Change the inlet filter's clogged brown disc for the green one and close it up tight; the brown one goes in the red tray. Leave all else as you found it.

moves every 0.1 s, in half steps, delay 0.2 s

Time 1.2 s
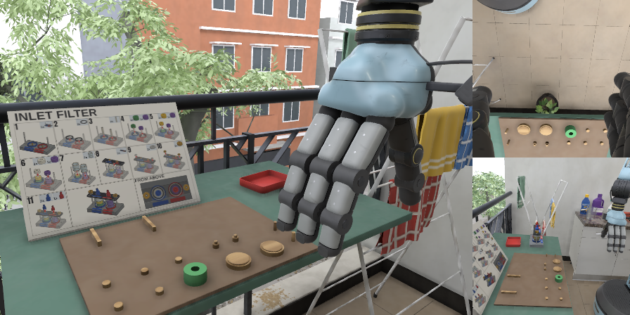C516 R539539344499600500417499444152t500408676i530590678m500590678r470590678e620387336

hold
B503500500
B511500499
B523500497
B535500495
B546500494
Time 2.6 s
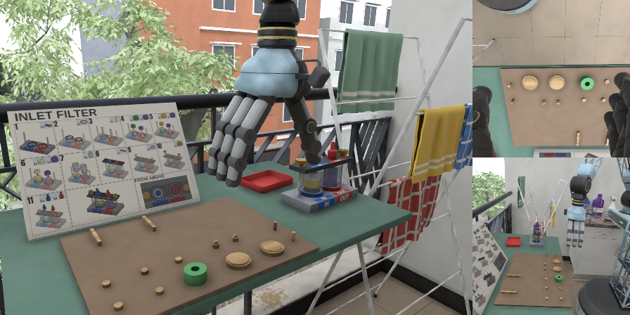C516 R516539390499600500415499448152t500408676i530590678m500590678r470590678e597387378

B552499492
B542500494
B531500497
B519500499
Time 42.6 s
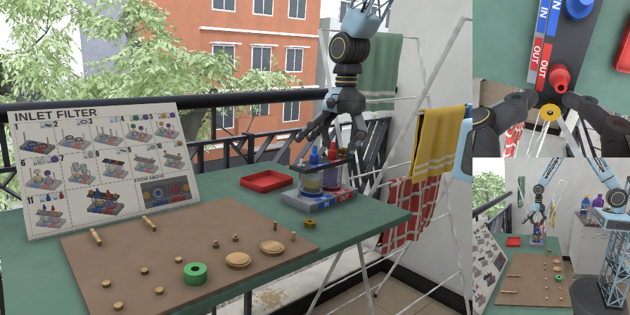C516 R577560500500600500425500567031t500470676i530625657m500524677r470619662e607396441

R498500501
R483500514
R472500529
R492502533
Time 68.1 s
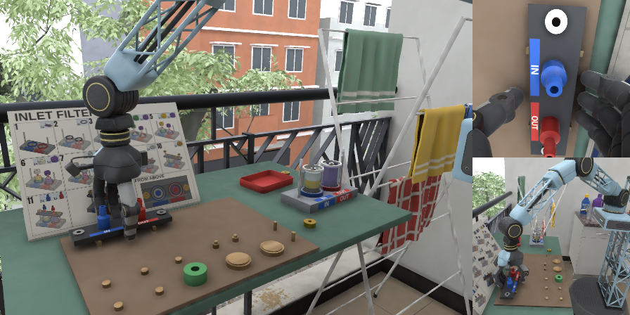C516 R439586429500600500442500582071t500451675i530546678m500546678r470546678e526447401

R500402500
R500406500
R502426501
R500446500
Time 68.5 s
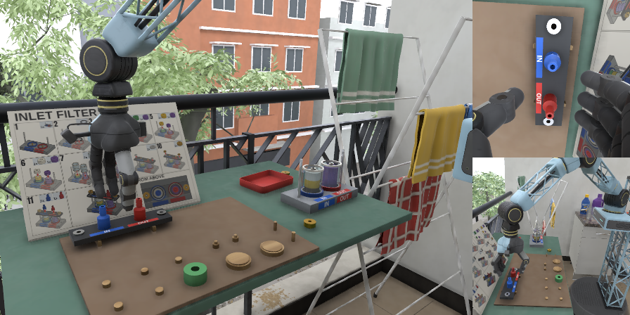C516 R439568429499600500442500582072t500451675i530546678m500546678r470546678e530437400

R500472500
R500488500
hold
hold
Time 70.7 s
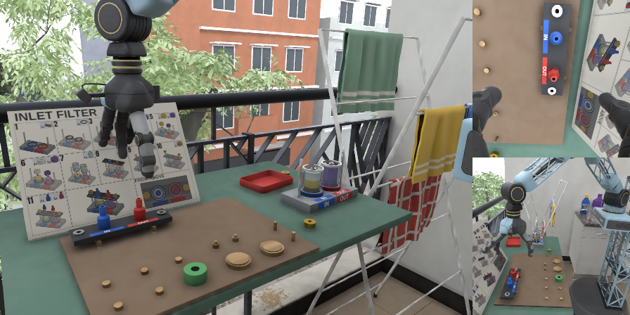C516 R448551434500600500442500582128t500422676i530625656m500574678r470625657e541420400

R605496548499498498500t500507500m500489500
R605496548t500508500m500489500
R605498548t500508500m500489500
R605498548t500509500m500488500
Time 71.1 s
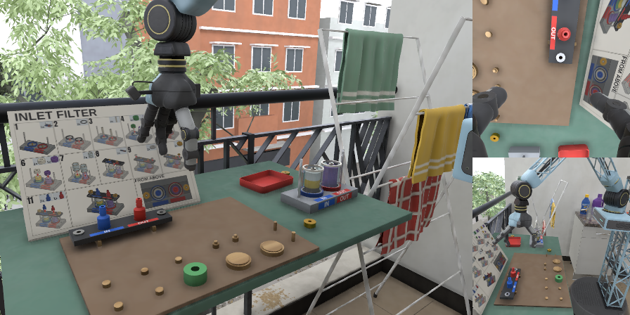C516 R469551443499600500441499581109t500429676i530625657m500562678r470625657e552409405

R605496548500498500500t500509500m500495500
R605496548t500509500m500495500
R607498547t500509500m500496500
R605498546t500509500
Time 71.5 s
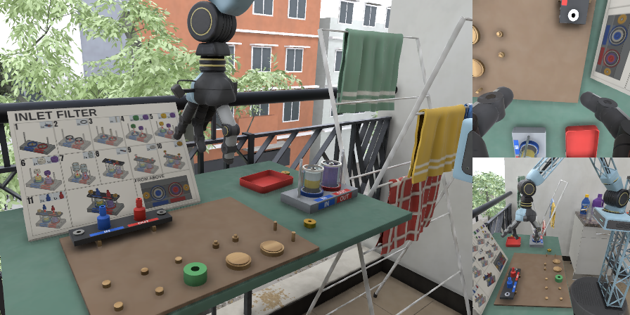C516 R490550453499600500440500580088t500438676i530625657m500549678r470625657e563401411

R603496548t500509500
R605496548499498498500t500502500i500499500m500493500
R605496548i500499500m500500501
R605498548t500502500i500500499m500501500
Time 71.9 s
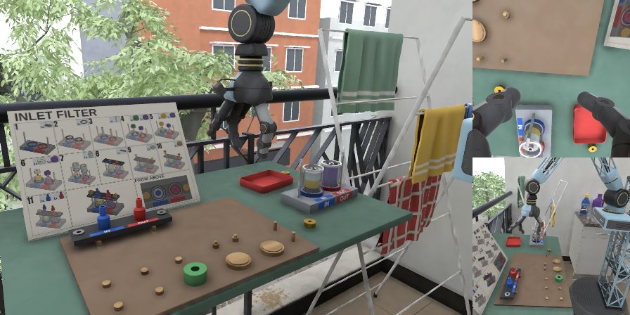C516 R512550463499600500440499580075t500448676i530625657m500546678r470625657e574395415

R603498548t500504500
R603498548500498500500
R599498546i500501500
R592500542i500500501
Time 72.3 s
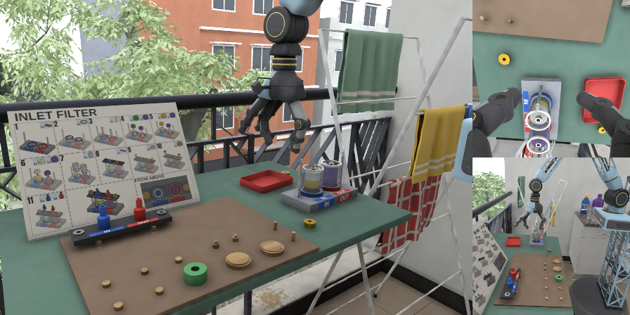C516 R530549471500600500439500579073t500449676i530624657m500545678r470625657e585391420

R576510533i500500501
R555522525501500498500
R531544514
R513558506
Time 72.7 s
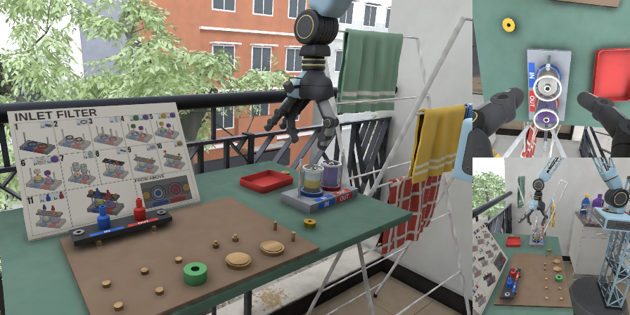C516 R549549480499600500438500579071t500452676i530625656m500546678r470625657e595389425

R504558501
R502542501i500501499
hold
R500506500
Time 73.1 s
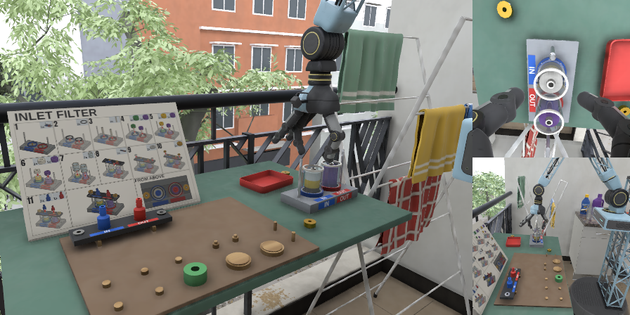C516 R555560483500600500438500579070t500452676i530624658m500546678r470625657e593394431

hold
Ri500502498
R500500500
R501516498
R501538498
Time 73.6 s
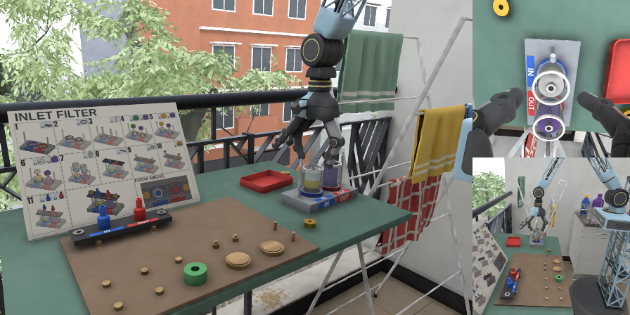C516 R555563483500600500438500579070t500452676i530623658m500546678r470625657e591396433

R501548498
R498544499
R500526500
hold
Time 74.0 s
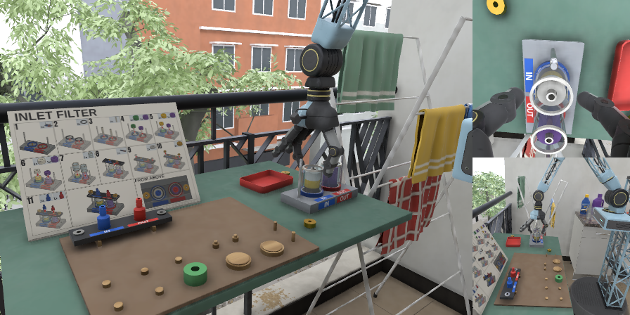C516 R555570483500600500438500579070t500452676i530623659m500546678r470625657e589399436

hold
hold
hold
Rt500503500i500502498m500498500
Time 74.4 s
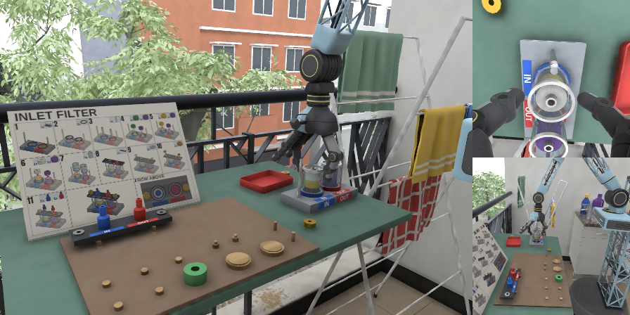C516 R555572483500600500438500579070t500452676i530623659m500546678r470625657e588401438

Rt500506500m500494500
Rt500509500m500491500
Rt500507500m500494500
Rt500504499i500502498m500494499r500499501
Rt500502500i500503497m500499500r500499500
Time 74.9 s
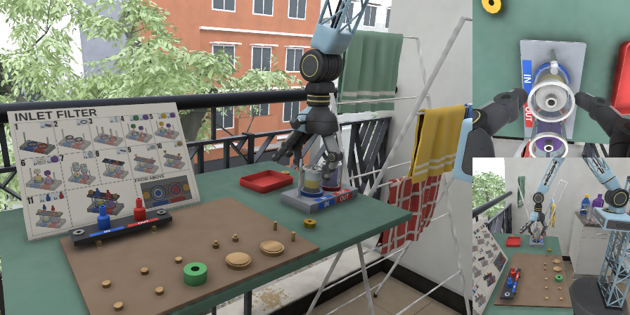C516 R555572483500600500438500579059t500458676i530622659m500540678r470625657e588401438

Rt500504499i500502498m500495499
Rt500509498i500499500m500488498r500496503
R500500500t500513497i500495504m500481496r500495504
Ri500493506r500494505
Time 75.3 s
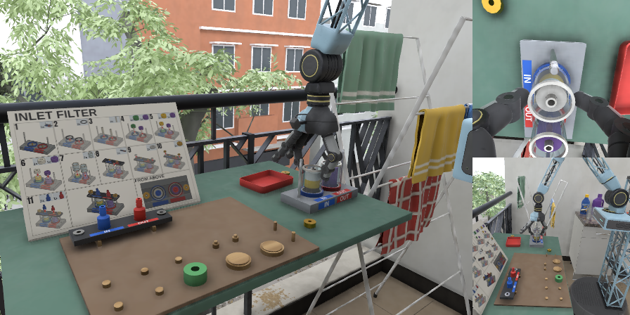C516 R555572483500600500438500579055t500460676i530621660m500538678r470620661e588401438

R500492500t500512498i500494505m500482496r500495504
R500470500i500495503m500482496r500496503
R500440500i500496503r500496502
R500410500i500498501r500497502
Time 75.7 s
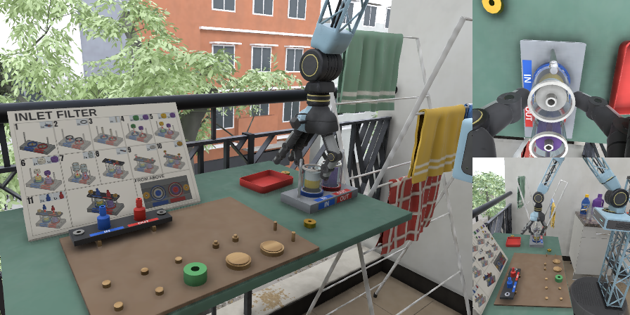C516 R555571483500600500438500579052t500461676i530612667m500537678r470612667e588401438

R500396500
R498400499i500501499r500495503
R490418497i500497502r500496502
R472444496i500495503
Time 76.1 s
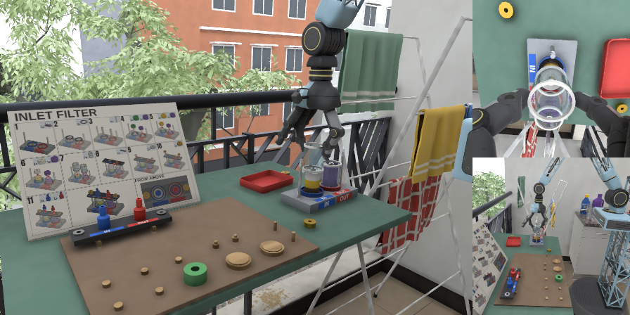C516 R555553483500600501438499579052t500461676i530608670m500537678r470609670e594392429

R448468491r500497502
R423486485i500498501r500495502
R409498483i500498501
R415508485
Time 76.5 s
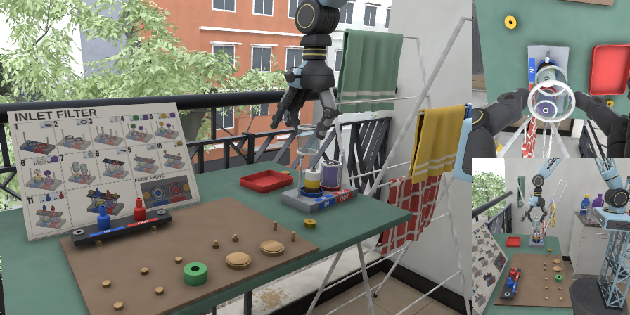C516 R548543482500600500438500579052t500461676i530603673m500537678r470604672e597387422

R431522487i500498501r500496502
R451546489i500498501r500495502
R463572491
R469594493
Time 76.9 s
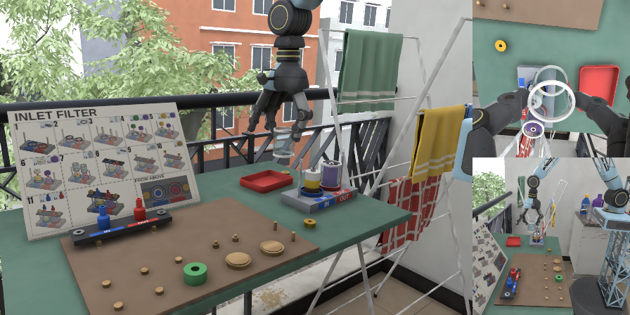C516 R532546479501600500438500579052t500461676i530602673m500537678r470598675e587391422

R468602495i500498501
R470600495
R475590494
R486568498
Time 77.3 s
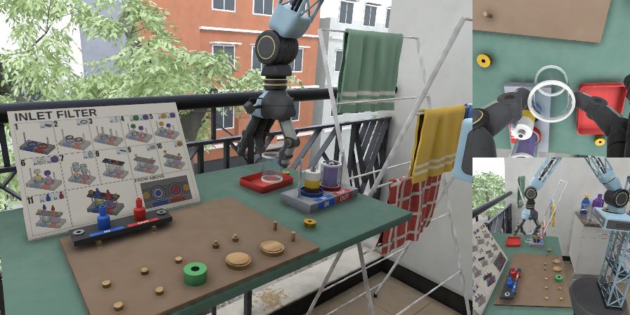C516 R525564477501600500438501579052t500461676i530600674m500537678r470594676e577401428

R494544498
R500520500
hold
hold
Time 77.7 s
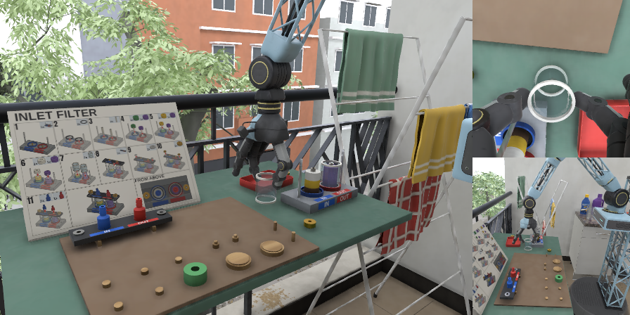C516 R523577477500600500438500579052t500461676i530600675m500537678r470594676e569411433

hold
R500504500
R500508500
R500512500
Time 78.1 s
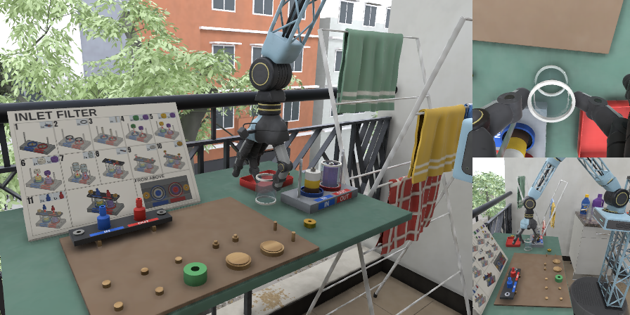C516 R523577477500600500438500579052t500461676i530600675m500537678r470594676e569411433

R500512500
R500510500
R500506500
R500504500
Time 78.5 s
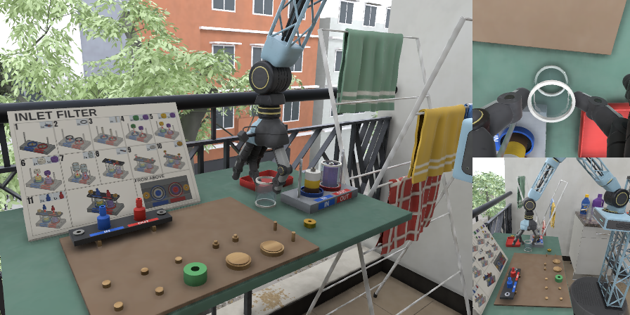C516 R523580477500600500438500579052t500461676i530600675m500537678r470594676e568412434

hold
hold
R500500500
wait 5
Rt500507499m500490498
Rt500501500m500499500
Rt500499500m500501500
hold
Rt500499500m500501500
Rt500499500
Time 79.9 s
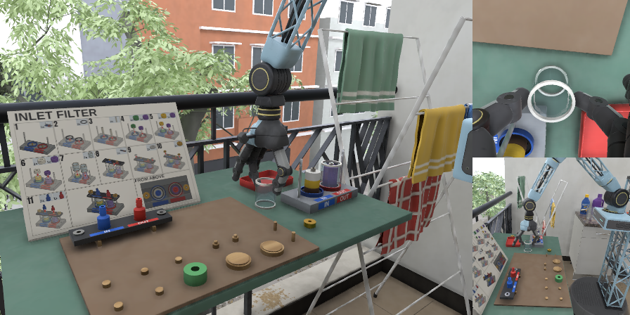C516 R523580477500600500438500579056t500460676i530600675m500539678r470594676e568413435

Rt500495500m500504500
Rt500492500i500512493m500507500r500514493
Ri500518488m500506500r500517491
Rt500496500i500519487r500521488
Rr500518488
Ri500509493r500513490
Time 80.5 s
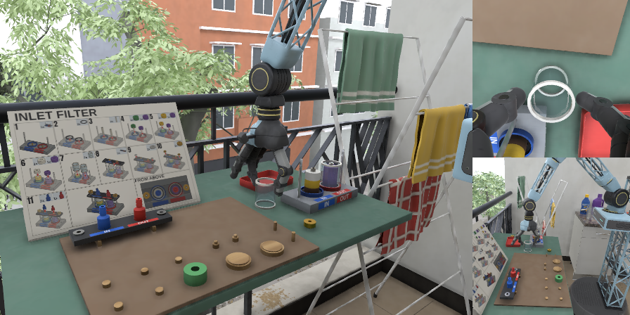C516 R523580477500600500438500579068t500453676i530612667m500545678r470607670e568413435

R500488500i500506495r500508493
R500464500
R504442501
R508432500i500501499r500502499
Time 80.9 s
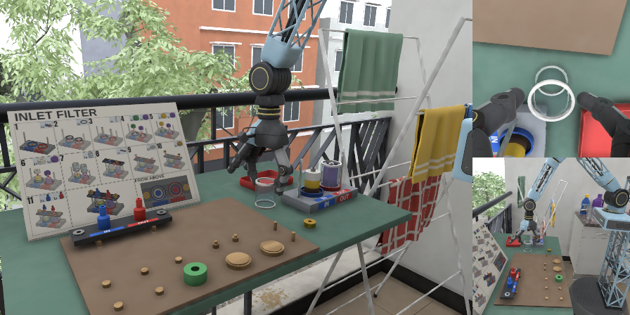C516 R522579477500600500438500579069t500453676i530623658m500545678r470622659e568413434

R520426504
R533420508
R548424508
R552440509i500502498
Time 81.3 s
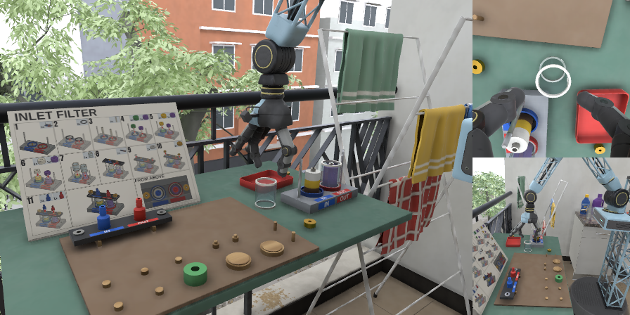C516 R525565477500600500438500579069t500453676i530623658m500545678r470624657e574404430

R559462512r500502498
R579480515
R593490518
R591496517
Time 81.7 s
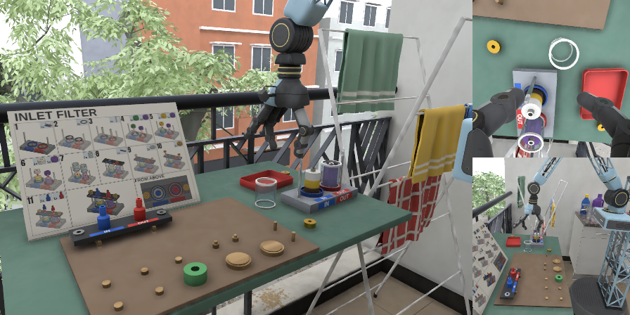C516 R536554479500600500438499579069t500453676i530623659m500545678r470623659e584395426

R571510513r500503497
R550532509
R527546506
R511548503
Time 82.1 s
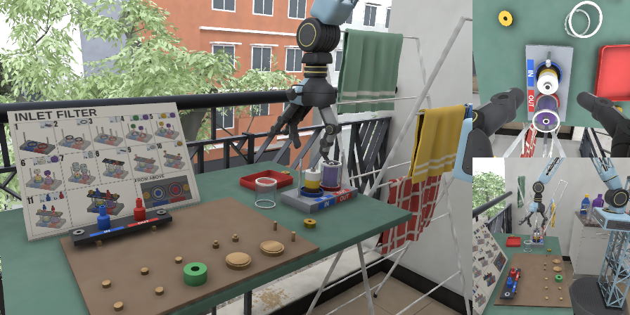C516 R553555482499600500438499579069t500453676i530623659m500545678r470623659e594391428

R502534501
R500516500
hold
hold
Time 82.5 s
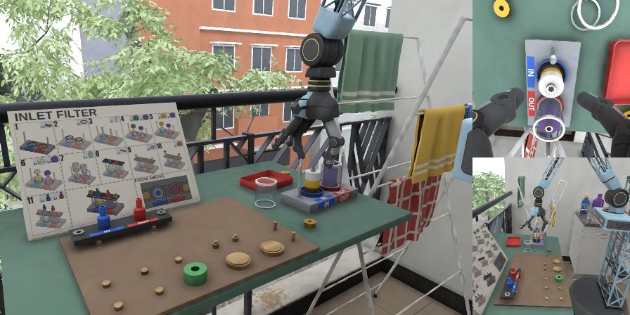C516 R555562483500600500438500579069t500453676i530623659m500545678r470622659e592395433

R500514500t500501500i500502498m500499500r500502498
R500530500t500505500m500495500
R500542500
R500540500t500505500m500495500
R500532500t500505500m500495500
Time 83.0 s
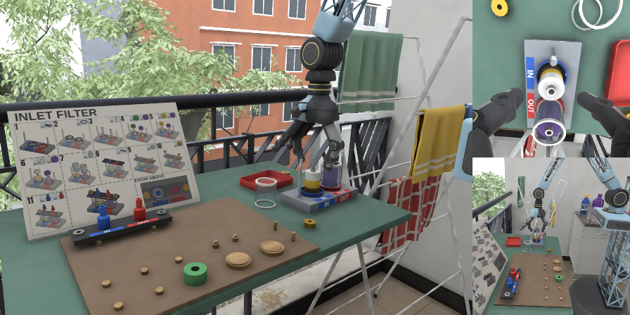C516 R555566483500600500438500579068t500453676i530622659m500544678r470622660e591397435

R500524500t500501500m500499500
R500512500t500505499i500501499m500494499r500502498
Rt500502500i500503497m500499500r500503497
Rt500502500i500503497m500497500
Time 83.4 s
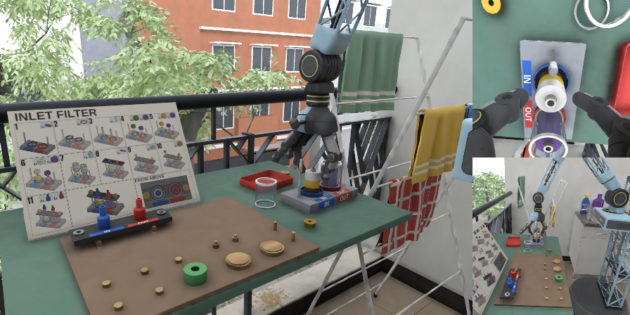C516 R555573483500600500438500579057t500458676i530622659m500539678r470621660e588402438

Rt500507499i500501499m500491499r500501499
Rt500501500i500503497m500499500r500504496
Rt500505499i500502498m500494499r500503498
Rt500501501i500504496m500500501r500505495
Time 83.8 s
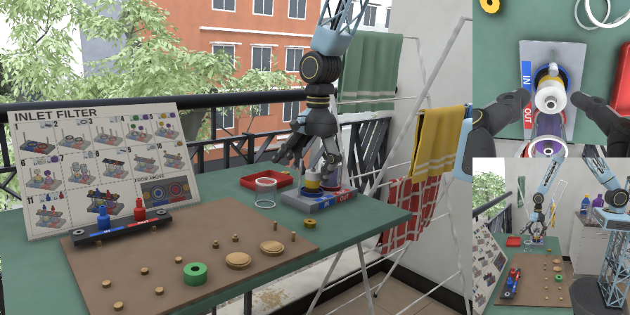C516 R555573483500600500438500579053t500460676i530621660m500536678r470621661e588402439

Rt500505501m500497501
Rm500497501r500503497
Rt500505500m500495500
Rt500506500m500495500
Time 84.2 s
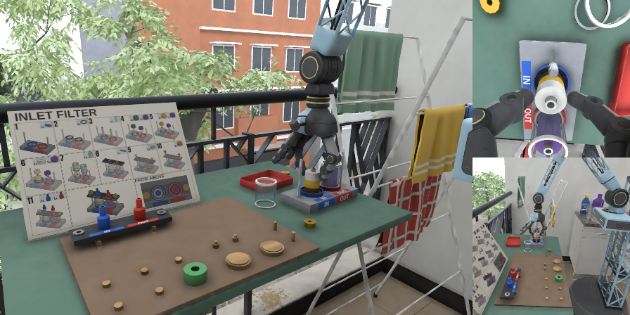C516 R555573483500600500438500579044t500465676i530620661m500531678r470623658e588402439

Rt500504499m500495499r500499501
Rt500508498i500501499m500488497r500494505
Rt500511496i500497502m500482494r500493506
Ri500494505r500492506
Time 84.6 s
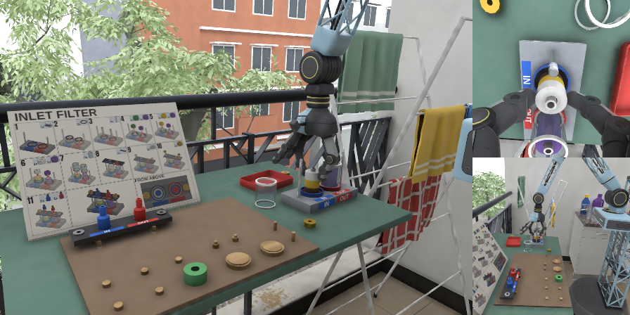C516 R555573483500600500438500579037t500469676i530620661m500529679r470624657e588402439

R500486500t500513496i500494505m500480493r500492506
R500462500t500512497i500496503m500481494r500492506
R501438498500498500500i500497502r500492505
R502428492500496500500i500497502r500492505
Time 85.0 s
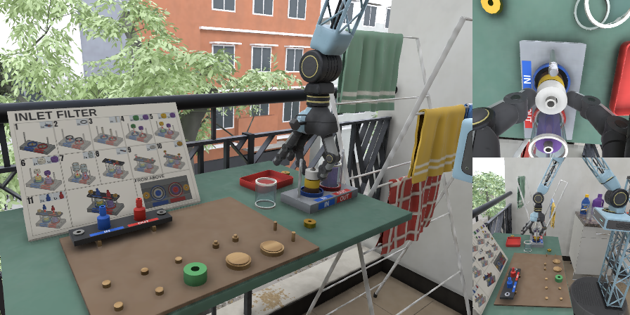C516 R555572483500600500438500579035t500470676i530612667m500528678r470616664e588402438

R504436478500490500500r500492505
R507450456500480500500i500498501r500492505
R509464436498472499500i500498501r500492505
R509476428498468499500i500497501r500491504
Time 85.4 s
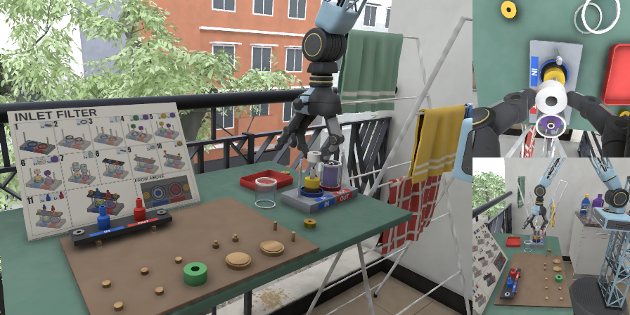C516 R556558480500600501435499576035t500470676i530609670m500528678r470606671e593393431

R511488422498466499500i500496502r500493503
R513498414498464499500i500495503r500495502
R513504414500462500500i500494503
R511508422500466500500
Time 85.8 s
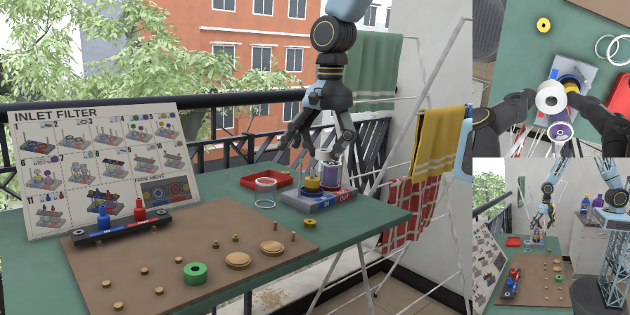C516 R558554465500600500419500559035t500470676i530605672m500528678r470596675e598386423

R508520440498474499500
R506542460498482499500i500496501
R504570478498490499500
R502596492i500496502
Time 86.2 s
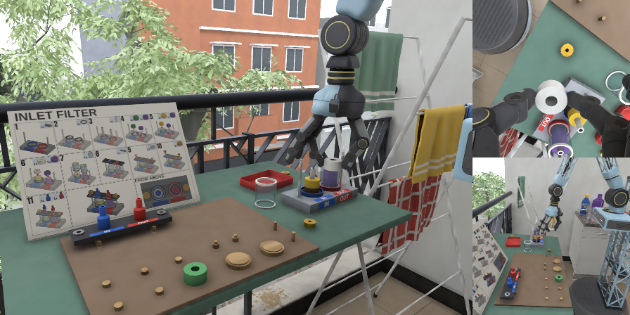C516 R560557451500600500408500540035t500470676i530599675m500528678r470595676e599383417

R501606498
R500606500
R500588500
R500564500
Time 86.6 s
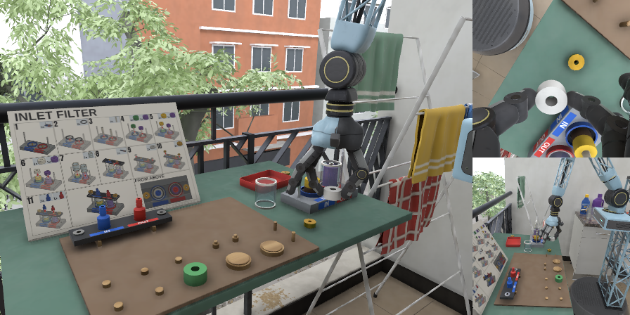C516 R560576449500600499407500537035t500470676i530595676m500528678r470595676e588394427

R500536500
R501516498
hold
hold
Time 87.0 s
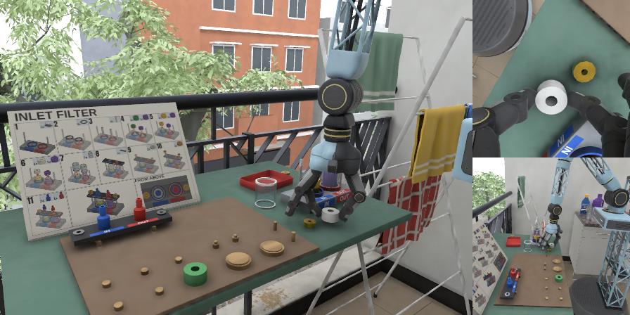C516 R560588449500600499407500537035t500470676i530594677m500528678r470595676e578405435

hold
R501502502
R501506502
R500510500
R500512500
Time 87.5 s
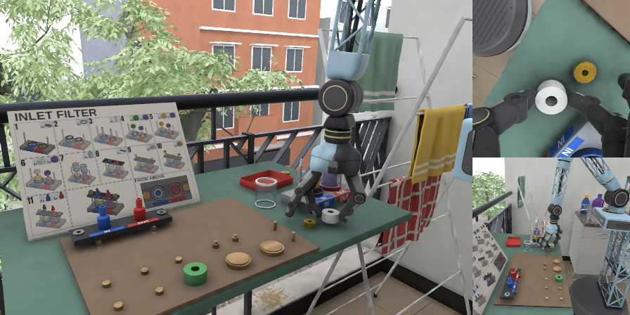C516 R560588449500600500407500537035t500470676i530594677m500528678r470595676e577405435

R500512500
R502510501
R500506500
hold
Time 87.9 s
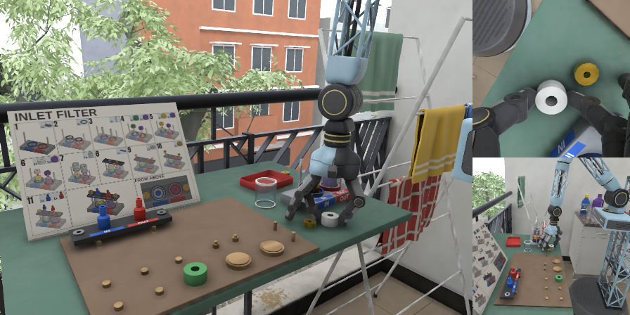C516 R560591449500600500407500537035t500470676i530594677m500528678r470595676e576407436

R500500500
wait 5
Rt500507498m500488497
Rt500501500m500498500
Rt500499500m500501500
hold
Rt500499500m500501500
Rm500501500
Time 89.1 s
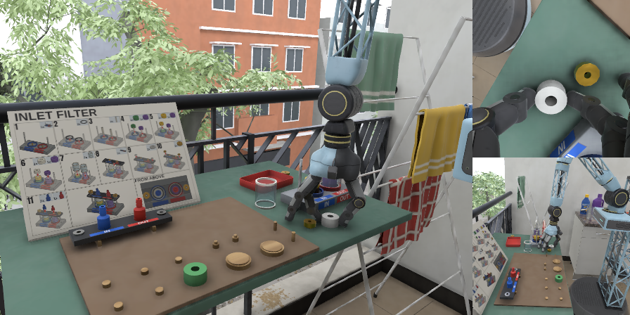C516 R560591449500600500407500537038t500468676i530594677m500529678r470595676e576408436

Rt500496500m500504500
Rt500493500i500514493m500508500r500513493
Rt500492500i500517491m500509500r500520489
Rt500496500i500517490m500508500
Rt500499500i500514490m500506500r500515490
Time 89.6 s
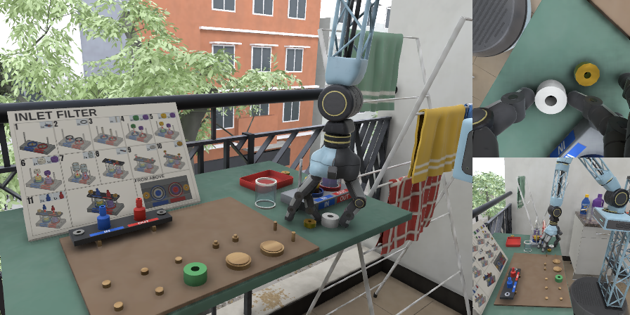C516 R560591449500600500407500537044t500465676i530597676m500532678r470596675e576408436

Ri500513490r500512491
R500490500i500511491m500502500r500510492
R500466500i500508494m500501500
R500436500m500497500
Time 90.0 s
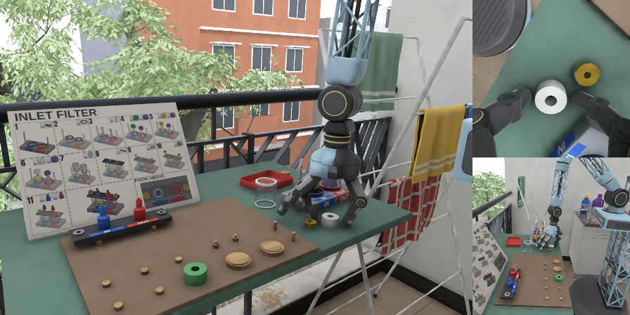C516 R560591449500600500407500537056t500461676i530617663m500540678r470618662e576408436

R500408500m500496500
R500392500
R500388500
R501396502
